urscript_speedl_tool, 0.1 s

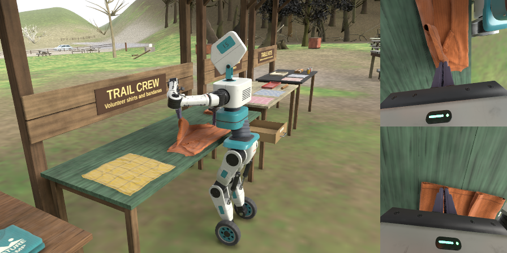R 198 827 2579, -11 99 7, 85 13 -51, 4. L -92 628 2149, 14 99 -8, 85 -16 -51, 2. Base. Camera 1654, -1 31 95, 100 2 0

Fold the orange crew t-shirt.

speedl(in_tool([0.000, 0.000, 0.000, 0.00, 0.00, 0.00]), a=5) # right
rq_move(244) # right
speedl(in_tool([-0.003, -0.137, -0.043, 0.11, 0.04, 0.00]), a=5) # left
rq_move(247) # left
set_base([0.000, 0.000, 0.00])
